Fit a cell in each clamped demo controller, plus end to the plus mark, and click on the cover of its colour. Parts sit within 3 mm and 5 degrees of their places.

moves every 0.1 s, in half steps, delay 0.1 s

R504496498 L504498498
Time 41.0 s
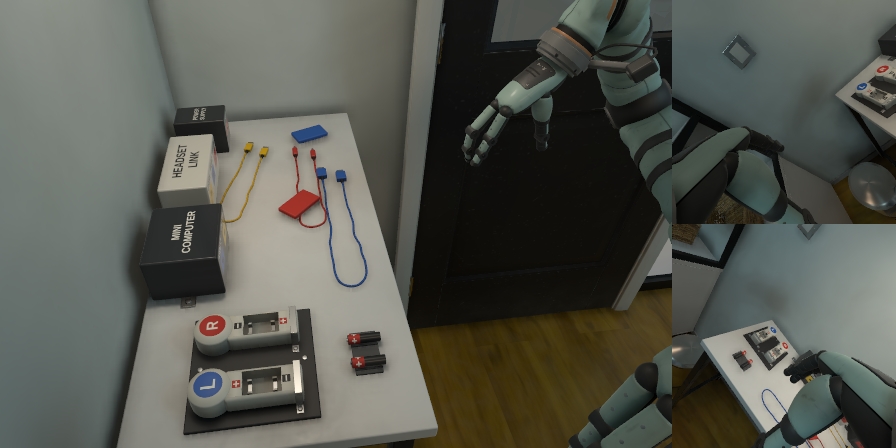C541 R555587389500600500404500471081t513490603i518589604m503590605e619593430 L545569284500600500596500529080t513510603i518411604m503410605e604545228

B501496499
L502496498 B503487495
B506474490
B509461485
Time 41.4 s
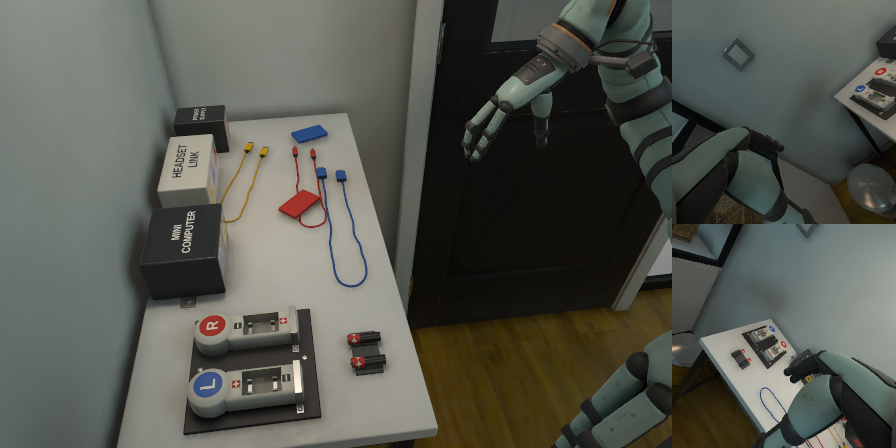C541 R555586391500600501404500472081t513490603i518589604m503590605e618593433 L544569287500600500596500528080t513510603i518411604m503410605e602545231

B511451482
B513444479
R502498504 B514441477
B513441477
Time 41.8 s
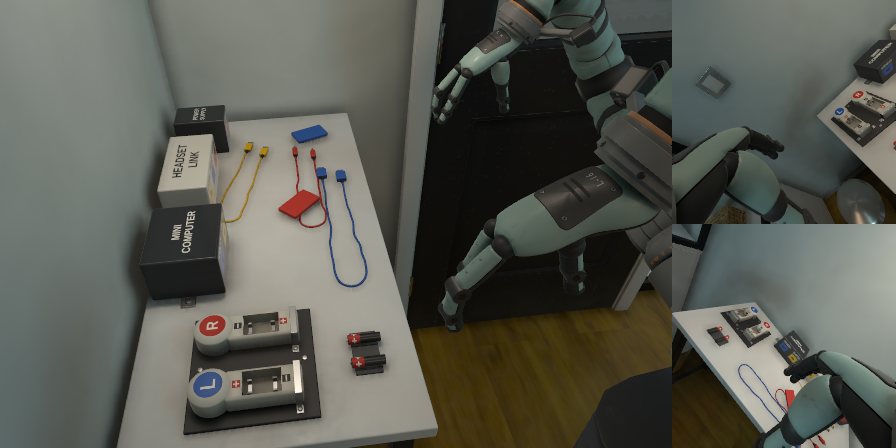C541 R548587419500600500403500478081t513490603i518589604m503590605e615593453 L531569316500600500597500522080t513510603i518411604m503410605e588545252

B512443479
B511449481
L506496494 B510458484
B508470488
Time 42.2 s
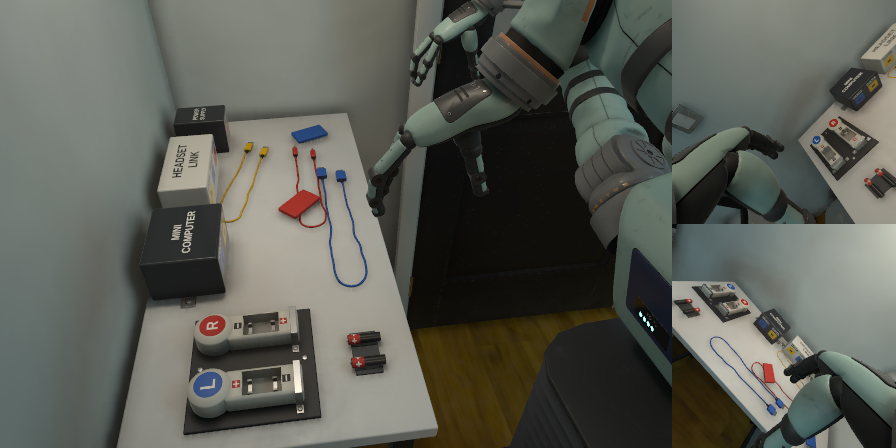C541 R544588448500600499401500484081t513490603i518589604m503590605e613593478 L520569346500600499599500516080t513510603i518411604m503410605e573545279

B504482493
hold
hold
hold
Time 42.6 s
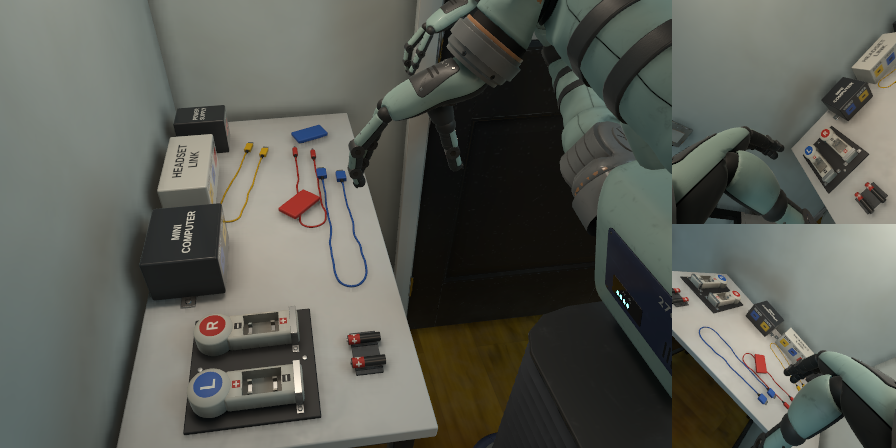C541 R543587455500600500401500485081t513490603i518589604m503590605e612593487 L517569353500600500599500514080t513510603i518411604m503410605e568545288

hold
hold
hold
hold
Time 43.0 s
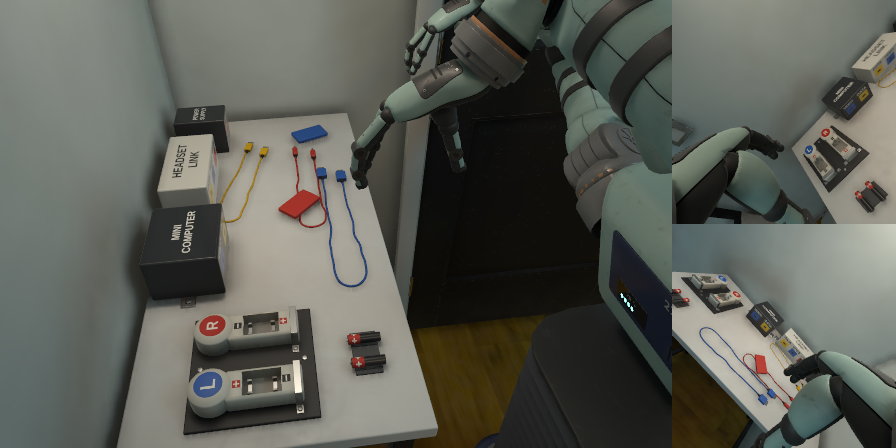C541 R543587455500600500401500485081t513490603i518589604m503590605e612593486 L517569353500600500599500514080t513510603i518411604m503410605e568545289

hold
hold
hold
hold
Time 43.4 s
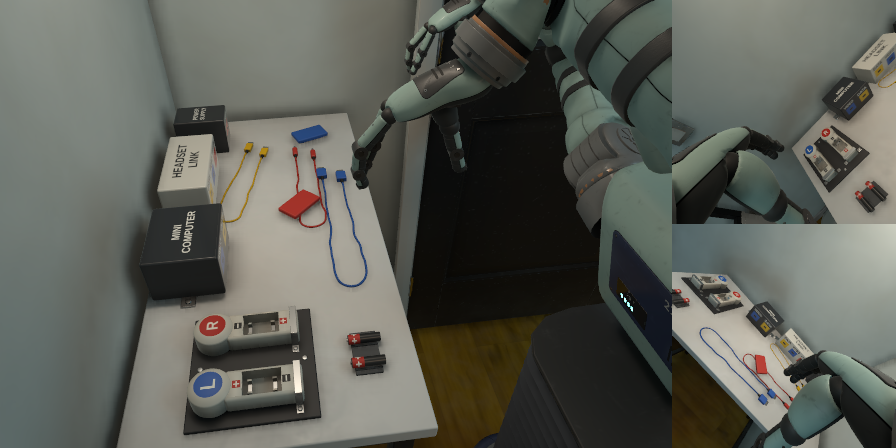C541 R543587455500600500401500485081t513490603i518589604m503590605e612593486 L518569353500600500599500514080t513510603i518411604m503410605e568545289

R502500500
R500502498498498500500
R498506496494496500500e492514504
R494512496492494498500e488520506
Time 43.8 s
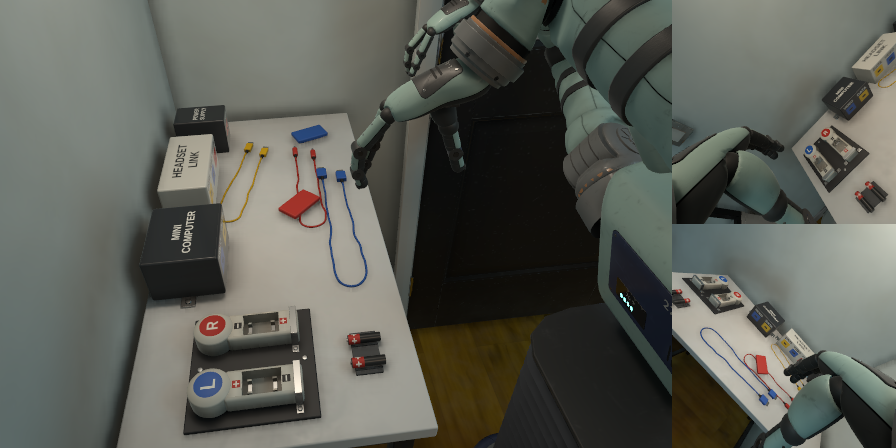C541 R543588455500600499401500484081t513490603i518589604m503590605e612593487 L518569353500600500599500514080t513510603i518411604m503410605e568545289

R490518496492490498500e486522506
R488522494490488498500e484528506
R486526492488486498500e478532505
R480530488486484498500e472536505
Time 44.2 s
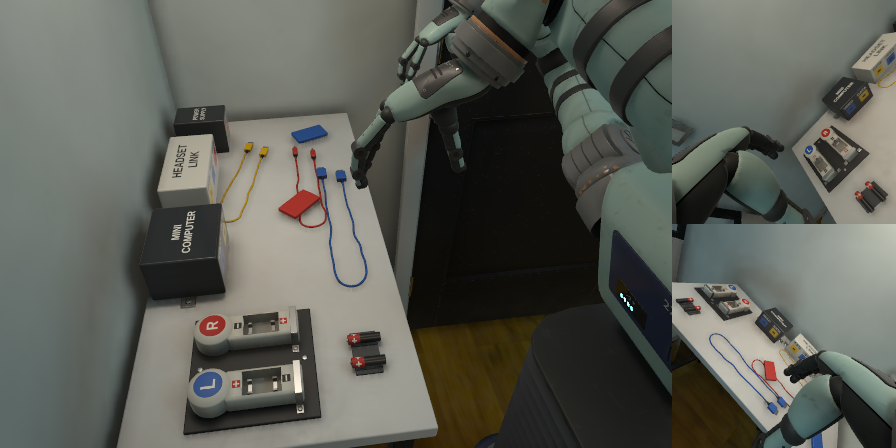C541 R540593454503600491403501477081t513490603i518589604m503590605e609599488 L518569353500600500599500514080t513510603i518411604m503410605e568545289

R476532481484482498500e470538505
R475536473484478498500e462540503
R471536467484474500500e454540501
R467536459482472500500e450544501
